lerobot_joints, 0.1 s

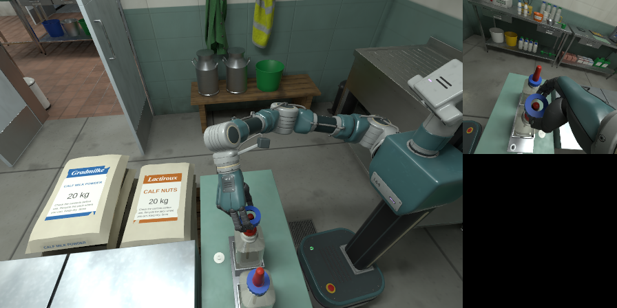R joints 99 19 -74 57 119 -84 -17, 593 46 329, -33 13 -93, 38 93 0, 50, tips 15 15 124, 24 80 125, 7 79 125, -10 42 56, -22 41 51. Torso joints 596. Camera 699 354 890, -14 -69 -71, -97 22 -2
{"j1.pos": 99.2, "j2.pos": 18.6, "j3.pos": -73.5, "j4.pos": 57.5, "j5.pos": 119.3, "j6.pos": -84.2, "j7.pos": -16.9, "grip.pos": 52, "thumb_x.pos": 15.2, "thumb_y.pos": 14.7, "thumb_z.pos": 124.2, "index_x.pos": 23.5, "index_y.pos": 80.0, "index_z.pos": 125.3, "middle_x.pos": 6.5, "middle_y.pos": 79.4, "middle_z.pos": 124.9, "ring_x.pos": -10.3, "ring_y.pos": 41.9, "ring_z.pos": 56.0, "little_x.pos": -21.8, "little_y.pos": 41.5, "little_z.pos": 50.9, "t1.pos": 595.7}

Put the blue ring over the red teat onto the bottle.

{"j1.pos": 96.4, "j2.pos": 16.5, "j3.pos": -72.8, "j4.pos": 54.2, "j5.pos": 119.7, "j6.pos": -87.1, "j7.pos": -24.6, "grip.pos": 37, "thumb_x.pos": 16.3, "thumb_y.pos": 32.2, "thumb_z.pos": 121.2, "index_x.pos": 22.6, "index_y.pos": 70.3, "index_z.pos": 124.0, "middle_x.pos": 6.5, "middle_y.pos": 70.8, "middle_z.pos": 123.1, "ring_x.pos": -10.1, "ring_y.pos": 41.8, "ring_z.pos": 56.5, "little_x.pos": -21.4, "little_y.pos": 41.5, "little_z.pos": 50.7, "t1.pos": 595.7}
